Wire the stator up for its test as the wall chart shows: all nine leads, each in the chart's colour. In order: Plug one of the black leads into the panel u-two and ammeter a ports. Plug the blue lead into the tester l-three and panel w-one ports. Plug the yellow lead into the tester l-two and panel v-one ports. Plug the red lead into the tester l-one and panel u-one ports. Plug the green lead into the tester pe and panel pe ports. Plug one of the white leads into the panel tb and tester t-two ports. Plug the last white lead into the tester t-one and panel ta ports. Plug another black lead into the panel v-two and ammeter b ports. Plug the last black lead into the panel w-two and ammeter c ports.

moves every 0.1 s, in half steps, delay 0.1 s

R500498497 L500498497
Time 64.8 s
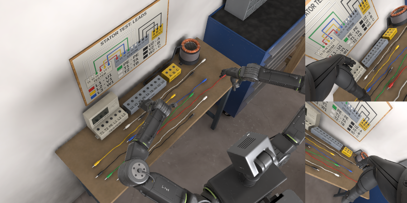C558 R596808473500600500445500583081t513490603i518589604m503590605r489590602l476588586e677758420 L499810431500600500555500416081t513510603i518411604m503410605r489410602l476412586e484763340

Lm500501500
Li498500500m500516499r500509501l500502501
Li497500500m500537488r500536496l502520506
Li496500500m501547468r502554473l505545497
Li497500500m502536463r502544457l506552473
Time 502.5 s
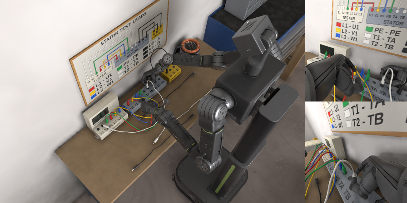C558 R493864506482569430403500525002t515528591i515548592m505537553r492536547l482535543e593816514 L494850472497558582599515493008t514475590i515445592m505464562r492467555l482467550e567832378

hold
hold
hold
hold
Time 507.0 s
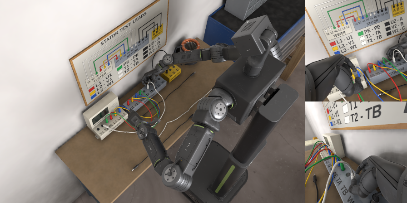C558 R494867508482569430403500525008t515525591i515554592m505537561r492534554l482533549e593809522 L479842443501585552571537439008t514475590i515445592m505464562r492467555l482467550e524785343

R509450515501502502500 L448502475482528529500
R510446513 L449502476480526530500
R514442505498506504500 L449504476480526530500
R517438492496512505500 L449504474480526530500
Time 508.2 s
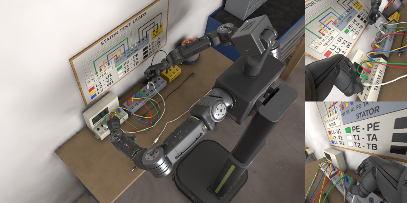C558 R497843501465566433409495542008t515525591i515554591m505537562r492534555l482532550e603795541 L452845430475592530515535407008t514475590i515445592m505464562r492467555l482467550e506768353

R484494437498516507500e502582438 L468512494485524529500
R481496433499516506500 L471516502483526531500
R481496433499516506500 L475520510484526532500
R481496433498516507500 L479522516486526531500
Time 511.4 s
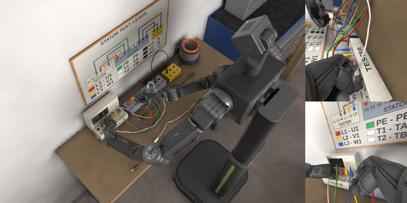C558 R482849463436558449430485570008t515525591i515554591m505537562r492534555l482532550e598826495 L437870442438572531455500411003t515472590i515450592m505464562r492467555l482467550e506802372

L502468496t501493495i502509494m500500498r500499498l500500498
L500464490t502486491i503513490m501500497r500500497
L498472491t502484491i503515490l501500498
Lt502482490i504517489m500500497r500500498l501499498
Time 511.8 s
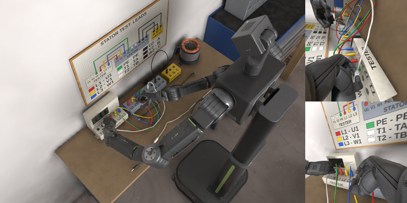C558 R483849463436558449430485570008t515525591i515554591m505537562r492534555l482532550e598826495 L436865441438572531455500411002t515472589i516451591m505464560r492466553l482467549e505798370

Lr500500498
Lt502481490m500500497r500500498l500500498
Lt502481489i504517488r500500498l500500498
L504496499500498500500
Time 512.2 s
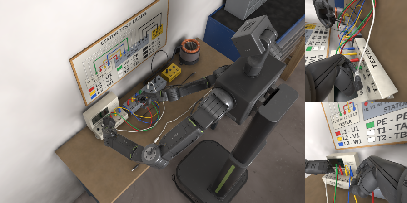C558 R482849463436558449430485570008t515525591i515554591m505537562r492534555l482532550e598826495 L436864440438572531455500411001t515472590i515451592m505464556r492466551l483467546e505797369

L503494498502486496500i504518487m500500498r500500498l500500498
L502490493507472492500
L501488492507462489500
L501486492509458488500m500499499r500499499l500499499
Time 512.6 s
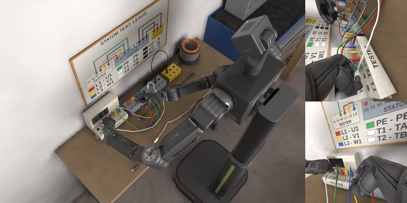C558 R482849463436558449430485570008t515525591i515554591m505537562r492534555l482532550e598826495 L436864440438573527462502407001t515471590i515451592m506464555r492466549l482467545e505796367

L498486491507458489500t502481488i504519486m500499499
L499486493509458488500t503479486i505520484m500499499l500499499
L499486496509458488500t503477484i505522482m500499499r499499499l500499499
L499486496510460487500t504476484i506523482
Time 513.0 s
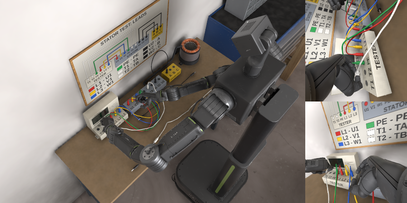C558 R483849463436558449430485570008t515525591i515554591m505537562r492534555l482532550e598826495 L435862438438578513491510401002t515471590i515452592m505463553r492466548l482466543e504790365

L498486494511460489500
L498488491512460486500
L499490493513460485500
L499490493515462483500
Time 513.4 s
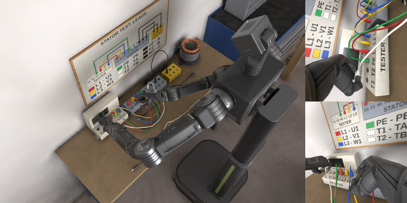C558 R482849463436558449430485570008t515525591i515554591m505537562r492534555l482532550e598826495 L434860436443582504518517403002t515472591i515452593m505462553r491465547l482465543e498780366

L500490497517464482500
L497490500519466483500
L497490502521466481500
L495490504522466483500
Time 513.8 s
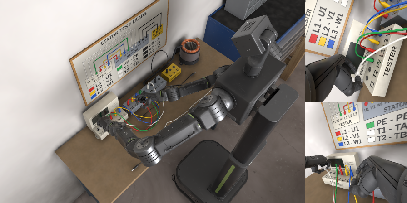C558 R483849463436558449430485570008t515525591i515554591m505537562r492534555l482532550e598826495 L434858435452588501542524412002t515472591i515452593m505462553r491465547l482465543e497778367

L496490505525468483500
L498490504525468483500
L498492504525470483500t503476482i506523480r500499499
L496492505527470482500
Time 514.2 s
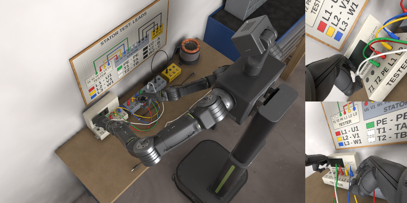C558 R482849463436558449430485570008t515525591i515554591m505537562r492534555l482532550e598826495 L433857436461592505559530425002t515472591i515452593m505462553r491465547l482465543e497778367

L496492505528470484500
L496492505528470484500
L498492504528470484500
L499494506529472482500
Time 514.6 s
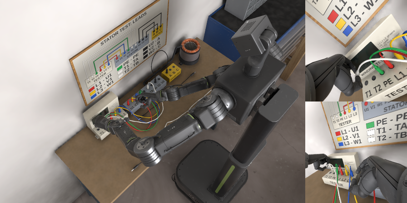C558 R482849463436558449430485570008t515525591i515554591m505537562r492534555l482532550e598826495 L432856438469594514575533443002t515472591i515452593m505462553r491464547l482465543e498779367

L499496506529472482500
L498496507529472482500
L499498506529472482500
L499496506529472482500
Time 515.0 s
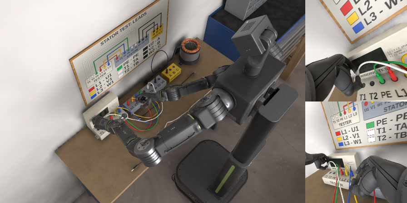C558 R483849463436558449430485570008t515525591i515554591m505537562r492534555l482532550e598826495 L432856439477593528589532467002t515471591i515452593m505462553r491464547l482465543e498781367

L502498506529472482500
L501500507529472482500e498508507
L501502507531472484500
L501502507531474484500
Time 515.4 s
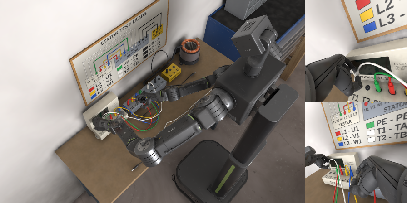C558 R483849463436558449430485570008t515525591i515554591m505537562r492534555l482532550e598826495 L431856441482589542596525489002t515471591i515452593m505462553r491464547l482465543e498782368

L503502508531474484500
L505502506532474486500
L505504506532474486500
L503504508533474484500
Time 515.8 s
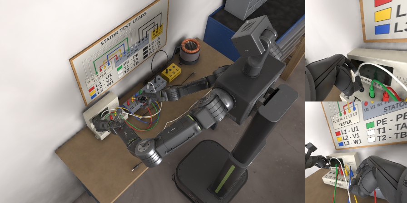C558 R482849463436558449430485570008t515525591i515554591m505537562r492534555l482532550e598826495 L431856443482581556598515509002t515471591i515452593m505462553r491464547l482465543e499784368

L503504508532474483500
L505504509531476484500
L504502505520484490500
hold
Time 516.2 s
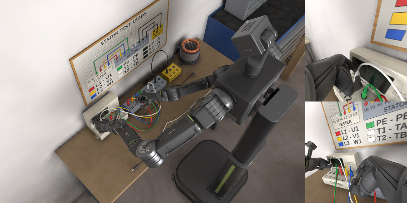C558 R482849463436558449430485570008t515525591i515554591m505537562r492534555l482532550e598826495 L432857444481572567597503524002t515471591i515452593m505462553r491464547l482465543e500788369

L503498500
hold
hold
L504506499
L504514499
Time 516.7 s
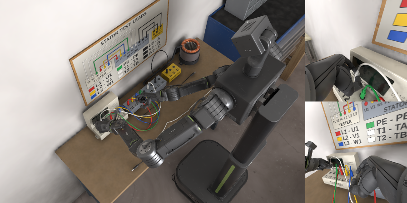C558 R482849463436558449430485570008t515525591i515554591m505537562r492534555l482532550e598826495 L431857445480570569596500528002t515471591i515452593m505462553r491464547l482465543e500789369

L503520498
L503522498
L503520498500498500500e509524508
L504518499e511524507
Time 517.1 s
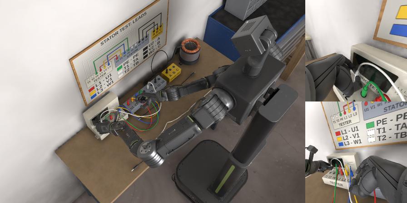C558 R482849463436558449430485570008t515525591i515554591m505537562r492534555l482532550e598826495 L431861444480570569596500528002t515471591i515452593m505462553r491464547l482465543e501791370

L503514500e511526507
L503512500
hold
Lt503476483i506523479
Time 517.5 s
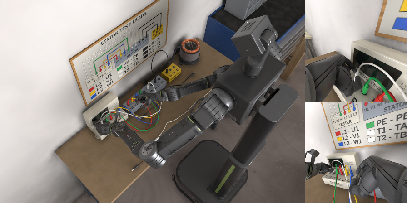C558 R483849463436558449430485570008t515525591i515554591m505537562r492534555l482532550e598826495 L432864444480569569596500528002t515471591i515452593m505462553r491464547l482465543e503795371

L503502500
hold
hold
L504504499
L504506499
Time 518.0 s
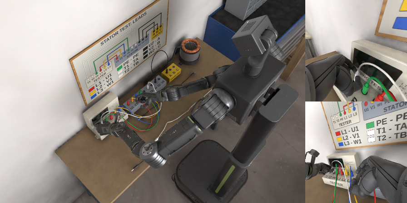C558 R483849463436558449430485570008t515525591i515554591m505537562r492534555l482532550e598826495 L432864444480569569596500528002t515471591i515452593m505462553r491464547l482465543e503795371

L504510499e508516504
L504514499e511520504
L503514500e509520505
L503514498
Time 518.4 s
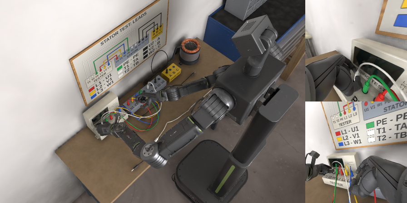C558 R483849463436558449430485570008t515525591i515554591m505537562r492534555l482532550e598826495 L432866444480569569596500528002t514471591i515452593m505462553r491464547l482465543e504797371

L503516498
L503518498
L504520499e511520507
L504522499e512524506
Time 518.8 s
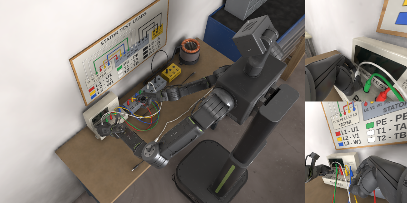C558 R483849463436558449430485570008t515525591i515554591m505537562r492534555l482532550e597826495 L432867444479569569596500528002t516472591i516452592m505462553r491464547l482465543e505799371

L506516498e511520504
L506516498t502476483i505522482
hold
hold
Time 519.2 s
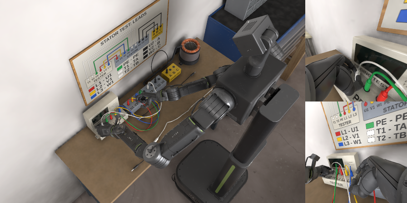C558 R483849463436558449430485570008t515525591i515554591m505537562r492534555l482532550e597826495 L432868443479569569596500528002t517472591i516452592m505462553r491464547l482465543e506801371

hold
hold
R531500517509508495500e520506523 L503504500t500486493i502513493
R563502532517516492500e542514538 L503498500t499500500i500501500
R585504545523522490500e561520539 L504494502t500501500i500499500
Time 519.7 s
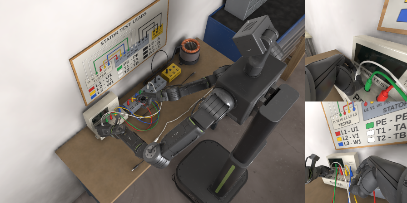C558 R484849463436559450431484570008t515525591i515554591m505537562r492534555l482532550e598826496 L432868443479569569596500528002t518472591i516452592m505462553r491464547l482465543e506801371

R591504546524522489500 L504494502t500502500i500498500
R591504546526522488500 Lt500502500i500497500
R593504545526522488500 L503492498t500503500i499497500
R591506546526522488500e559514515 L505478491t499503500i499495500m500501503r500501503l500501503
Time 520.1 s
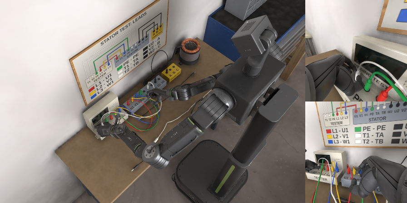C558 R499850472435569468439478576008t515525591i515554591m505537562r492534555l482532550e610830502 L432868443480569569596500528005t518474591i516450592m505462553r491464547l482465543e506800371

R589506547524522489500 L508460484t498501500m500502506
R589506547526522488500 L510436474498502501500t497500500m500502506r500502506l500502505
R588506546526524488500e564514491 L514416472495504504500m500500505r500500504
R590506544526524488500e570516476 L524402472489506511500m500499504r500500502l500500502
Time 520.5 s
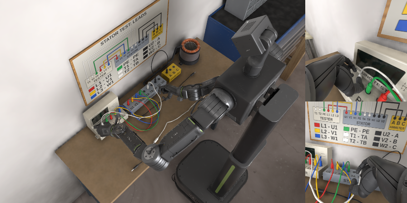C558 R513852480437577486447471580008t515525591i515554591m505537562r492534555l482532550e621832504 L432863442479569569596500529009t517476591i515446592m505464557r491465549l482466545e505795366

R590508544526524488500e578518460 L532396476481510517500r500500502l501500501
R590508547526524488500e580516450 L543410474473512524500r500501503l501500501
R590508547527524489500e581512445 L549432472468514524500m500500501
R590508547527524489500e582506442 L554458468467514526500l500500501
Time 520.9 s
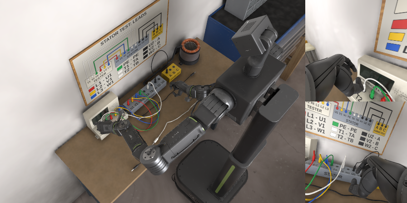C558 R531853490444582509456461581008t515525591i515554591m505537562r492534555l482532550e635835499 L437844436476575562597512523009t515476591i515445592m505463562r492466554l482467548e504778358

R590508547526522488500e579502442 L557476466466514524500l500500501
R588510548525520486500e576496441 L559486465466514524500
R588510548522518483500e573492444 L559492465466514524500
R588510548520512477500e572486449 L561496468464512523500
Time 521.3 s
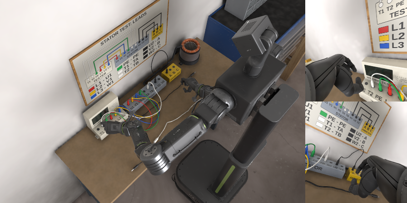C558 R545854498451583526463453580008t515525591i515554591m505537562r492534555l482532550e649836489 L445839430469581550595529512009t515476591i515445592m505463562r492467556l482467550e504766355

R588512548516506472500e570482456 L562502472464512523500
R585512548514500469500e567478463 L563508479462512519500
R581514546510496467500e562476482 L562512485461512518500
R578514546509496465500 L564518494461512515500
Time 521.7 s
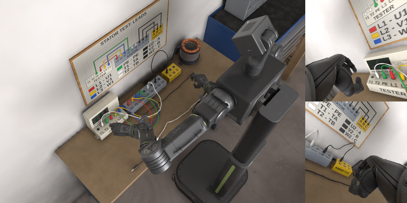C558 R562856508467586539459450576008t515525591i515554591m505537562r492534555l482532550e662832481 L457839423459586532589545495009t515476591i515445592m505463562r492467556l482467550e505761354

R577514547509494465500 L564522501460510513500
R577514547506494465500 L563528507460510513500
R577514544506494465500e548472513 L563530512459510512500
R577512544506496465500e546472510 L562532515459510509500
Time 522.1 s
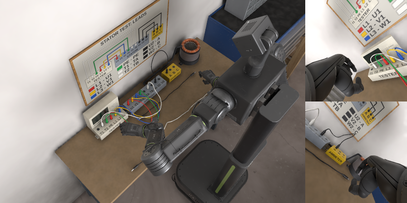C558 R575859515482589542448455573008t515525591i515554591m505537562r492534555l482532550e673828484 L466842422453587515585549479009t515476591i515445592m505463562r492467556l482467550e505768354

R577514544507496467500 L564534521459510509500e530594497
R577514544507494467500 L565534518459510509500e566618484
R575514545506494465500e541466527 L564534511457508510500e596630477
R577514544507494464500e537468512 L562534505458508507500e605618482
